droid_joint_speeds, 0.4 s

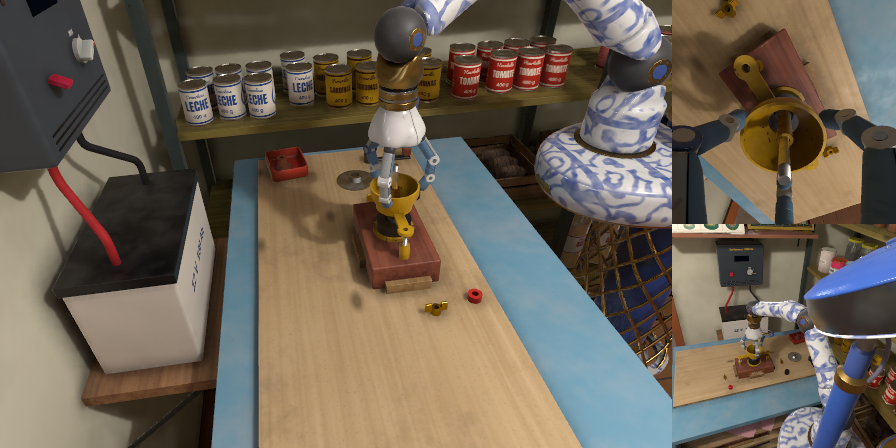R joints -2 43 26 73 -18 68 -91, 593 163 160, 0 0 -100, -49 87 0, 79, tips 0 -48 146, 41 24 146, -40 24 146. Torso joints 554. Base. Camera 771 828 593, -9 -80 -60, -99 14 -5

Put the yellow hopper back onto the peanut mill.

[0.00, 0.01, 0.00, -0.01, 0.00, 0.00, 0.00, 0.55, 0.000, 0.000, 0.000, 0.000, 0.000, 0.000, 0.000, 0.000, 0.000, 0.000, 0.000, 0.000, 0.000]
